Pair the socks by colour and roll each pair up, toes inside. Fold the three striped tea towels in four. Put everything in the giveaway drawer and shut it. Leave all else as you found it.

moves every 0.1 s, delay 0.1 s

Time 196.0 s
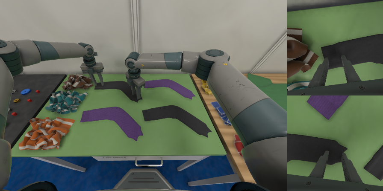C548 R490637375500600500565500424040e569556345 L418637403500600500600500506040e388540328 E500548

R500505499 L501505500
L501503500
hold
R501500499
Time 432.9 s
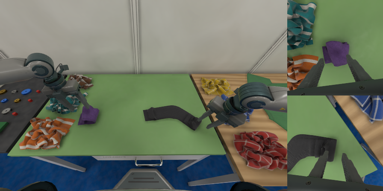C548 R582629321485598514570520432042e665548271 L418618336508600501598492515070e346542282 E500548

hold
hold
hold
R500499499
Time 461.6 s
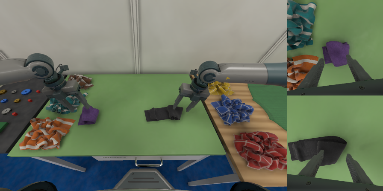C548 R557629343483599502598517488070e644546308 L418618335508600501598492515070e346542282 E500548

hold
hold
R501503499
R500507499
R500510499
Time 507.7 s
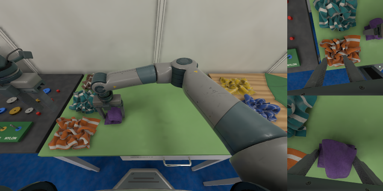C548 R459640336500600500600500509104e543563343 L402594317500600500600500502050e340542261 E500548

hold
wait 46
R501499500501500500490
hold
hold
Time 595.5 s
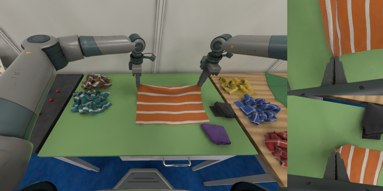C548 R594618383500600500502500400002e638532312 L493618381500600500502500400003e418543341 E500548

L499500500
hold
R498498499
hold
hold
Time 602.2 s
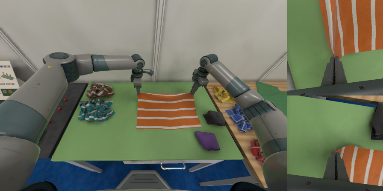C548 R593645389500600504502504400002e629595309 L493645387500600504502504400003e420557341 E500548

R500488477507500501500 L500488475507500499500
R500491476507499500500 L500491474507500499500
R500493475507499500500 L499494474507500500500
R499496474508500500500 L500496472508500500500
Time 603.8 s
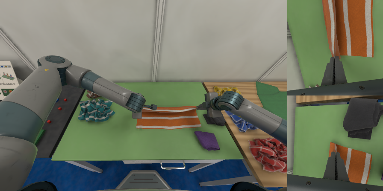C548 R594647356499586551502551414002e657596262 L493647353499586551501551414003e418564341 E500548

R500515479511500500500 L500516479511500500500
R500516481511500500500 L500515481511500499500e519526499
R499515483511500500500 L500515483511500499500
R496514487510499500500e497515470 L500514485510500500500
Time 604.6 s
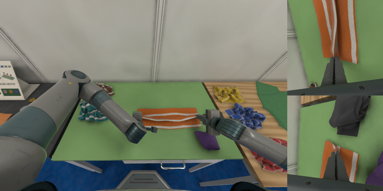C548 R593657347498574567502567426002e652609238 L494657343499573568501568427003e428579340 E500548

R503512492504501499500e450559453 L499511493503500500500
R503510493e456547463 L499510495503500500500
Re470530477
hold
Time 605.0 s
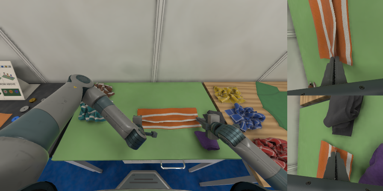C548 R594661345498572570502570428002e642623227 L494661342499571570501570429003e429583339 E500548

hold
hold
hold
R499499499
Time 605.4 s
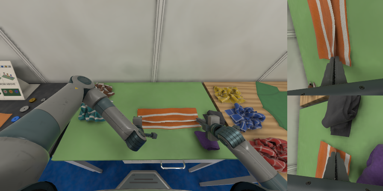C548 R595662344499571570502570429002e638626224 L494662341499571571501571429003e430584339 E500548

hold
hold
hold
L498500500
hold
hold
L499499499
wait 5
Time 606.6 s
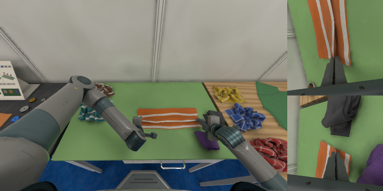C548 R595662344499571570502570429002e638626224 L494662341499571571501571429003e430584339 E500548

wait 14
R499498500500500500511 L499499500500500500511
R499497503 L500497502
R499495505501500500510 L500495505500500500510
R499494506 L500494506
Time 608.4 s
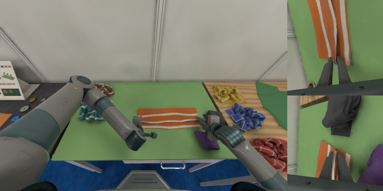C548 R595661345499571570502570429024e638627226 L494661342499571571501571429024e430583339 E500548

R499494505500501500510 L500494505501500499510
R499493504 L500493503
R500494502 L500494501
R500494498 L500495498499500500500
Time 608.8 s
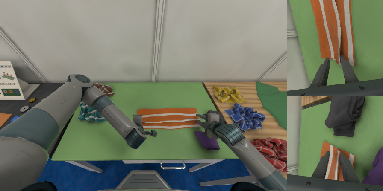C548 R594659347499571570501570429034e638627228 L494659344499570571501571430034e429581339 E500548

R500495494499500500500 L500496494
R499497488 L499497489498500500500
R499497485498500500500 L499497485498500500500
R499497482498500500500 L499497482498500500500
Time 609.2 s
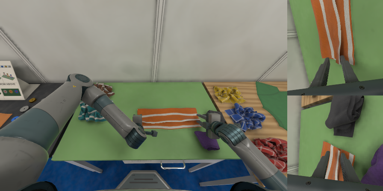C548 R595658344499572570501570428034e639626226 L494658341499572570501570428034e429582339 E500548

R499496482498500500500 L499497482498500500500
R499496484498500500500 L499497484498500500500
R499496487497500500500 L499496488497500500500
R500495491494500499500 L499495491494500500500e497492502
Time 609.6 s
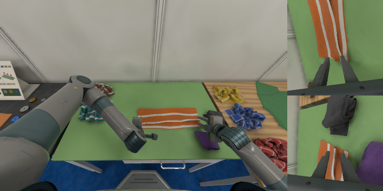C548 R595658339499574568501568426034e640624224 L494658336499573568501568427034e430583339 E500548

R500494494491500499503 L499494494491500500503
R499491496488500500500 L499491496488500500500
R499489497487500500500 L500489497487500500500
R499485498487500500500 L500486498487500499500
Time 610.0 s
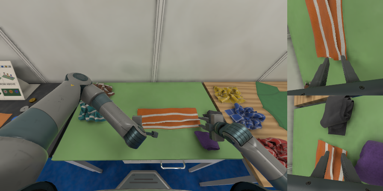C548 R595656338499581559501559419037e643621231 L494655335499581559501559419037e427578340 E500548

R499483499486500500503 L499484499487500500503
R499480501486500500500 L499481501487500500500
R499480502487500500500 L499480502487500500500
R500484501491499500500 L499485502
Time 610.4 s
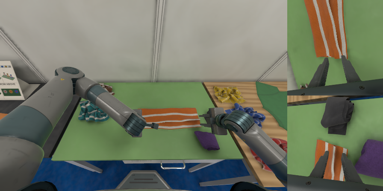C548 R595650338499588547501547412040e646618245 L494650335499588547501547412040e421571341 E500548

hold
hold
R499498499499500500500
hold
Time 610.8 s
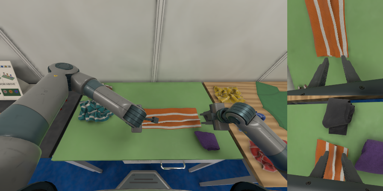C548 R595648338499590543502543410040e647617249 L494648335499590543502543410040e420568341 E500548

R499499500
hold
R499499500499500500492 L500499500499500500492
R495500504494500499500 L502500505494500500500
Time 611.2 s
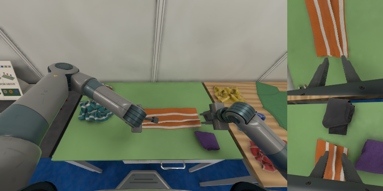C548 R595648338499591542501542409038e646617250 L494648335499590543502543410032e420568341 E500548

R491501509489500499486e492499543 L506502512488500500492
R488502514484500499500e492494557 L508503517483500500500
R488502515481500500492e493487561 L509504519481500500492
R489503514480500500500e492484559 L508504517480500499500
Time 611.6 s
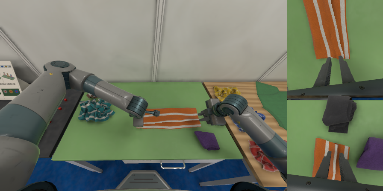C548 R592649342500596528502528404016e644616264 L496649340499596528501528404016e417565340 E500548

R490503512480500500493e491483555 L508504515480500499493
R491504511481500500500e489483551 L507504513480500499500
R492504510482500499500e489483546 L506504512481500499500
R493505511487500500500e491486535 L505506511487500499500
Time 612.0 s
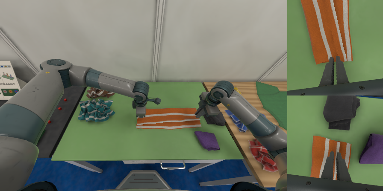C548 R589651346500600507502507400009e641610280 L499651345499600506502506400007e417564340 E500548

R494506512e494489525 L504507511493500499500
R495509512497500500500e498490516 L503510511
R496511512499500500503e500489513 L502512511499500500503
R497514512500500500503e502487511 L501514510500500500503
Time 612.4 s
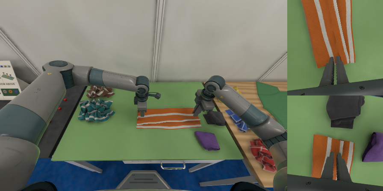C548 R587654350500600500502500400011e640607287 L500654348500600499502499400009e418566340 E500548

R498515511501500500496e503488509 L500515509
R499511507e502491506 L500512506501500500497
R499506503
hold
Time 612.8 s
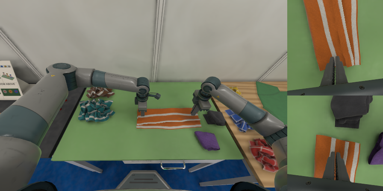C548 R587658353501600500502500400004e641603289 L501658351500600499502499400005e419569340 E500548

hold
hold
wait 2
R490500500 L503500499
R481502501 L507502499
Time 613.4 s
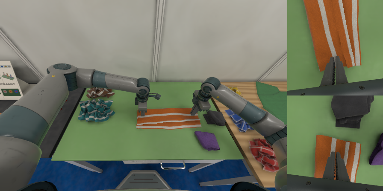C548 R587658353500600500502500400004e641603289 L501658351500600500502500400005e420569340 E500548

R475504502e487504516 L510504499500500499500
R476505502e490498516 L510505500
R481505501499500500500 L507506500
R486505500 L505506500
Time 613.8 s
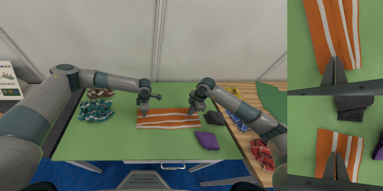C548 R580660354501600500502500400004e638604293 L504660351500600500502500400005e422570340 E500548

R491506499 L503507499
R495507499 L501507499
R498508499 L500508498
R499508499 L499508499
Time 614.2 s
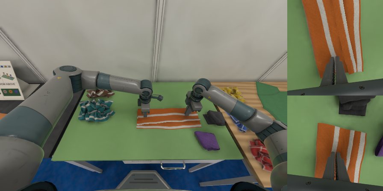C548 R578662354500600499502499400004e636605294 L505662351500600500502500400005e423572340 E500548

L499506499
hold
R499500499
hold
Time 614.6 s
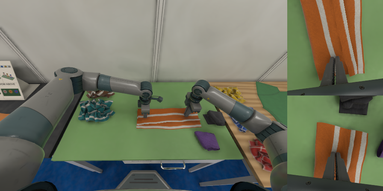C548 R578664354500600499502499400004e636605294 L505664351501600500502500400005e424573340 E500548

L499499499500500500497
hold
L499499499500500500507
hold
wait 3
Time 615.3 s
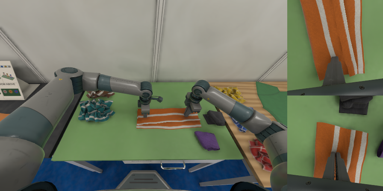C548 R578664354500600499502499400004e636606294 L505664351500600500502500400000e424573340 E500548

hold
L500499499
R499500499 L500500499
R499500499501500500500
R499501499 L499501499
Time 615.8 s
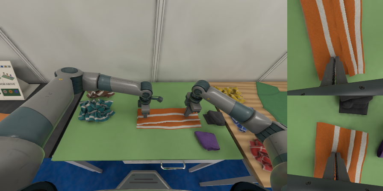C548 R578664354500600500502500400004e636606293 L505664351500600500502500400004e424573340 E500548

L499501499
R499501499500500500508 L499501499501500500508
L499501498
hold
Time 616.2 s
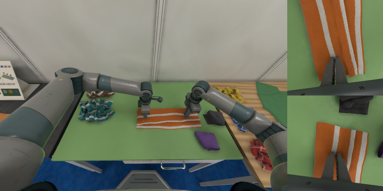C548 R578665354500600500502500400012e636606293 L505665351500600500502500400012e424574340 E500548

L499501498
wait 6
R499499499
hold
R499500499
L499500499
hold
hold
hold
L499501499
hold
R499499499
hold
R499500499
L499500499
hold
hold
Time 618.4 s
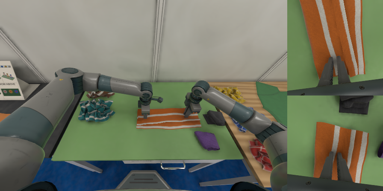C548 R578665354500600500502500400012e636606293 L505665351500600500502500400012e424574340 E500548

L499501499
hold
hold
hold
L499500499
hold
hold
L499501499
R499499499
hold
hold
R500500499
L499500499
hold
hold
L499501499
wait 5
L499500499
hold
R499499499
L499501499
R499500499500500500508 L499501499500500500508
R499500498 L499501498
R499500498500500500515 L499500497500500500508
R500500497
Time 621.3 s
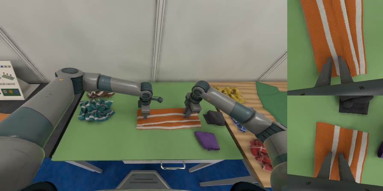C548 R577665354500600500502500400026e636606293 L505665351500600500502500400027e424574340 E500548

R500499497501500500509 L499501496500500500509
R500499496 L499501496
R499499495500500500508 L499501495500500500508
R499499495 L499501494
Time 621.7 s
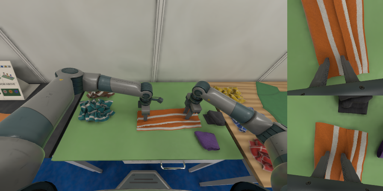C548 R578665353500600500502500400035e637606293 L505665350500600500502500400035e424574340 E500548

R499500495500500500508 L499501494500500500508
R500500494 L499500493
R500499493500500500508 L499501493500500500508
R500499493 L499501492
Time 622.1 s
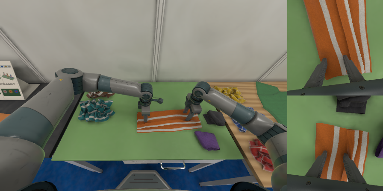C548 R578665352500600500502500400058e638606291 L505665349500600500502500400058e424574340 E500548

R499500492500500500508 L499501492500500500508
R499500492 L499501491
R499500492500500500508 L499501491500500500508
R499500491 L499501490
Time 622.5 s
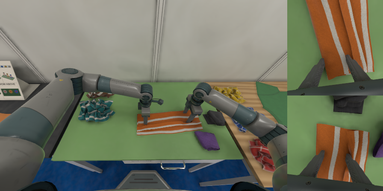C548 R578665350500600500502500400074e639606290 L505665347500600500502500400074e424574340 E500548

R499500491500500500508 L499501490500500500508
R499500490 L499501490
R499500490500500500508 L499501490500500500508
R500500490 L499501489
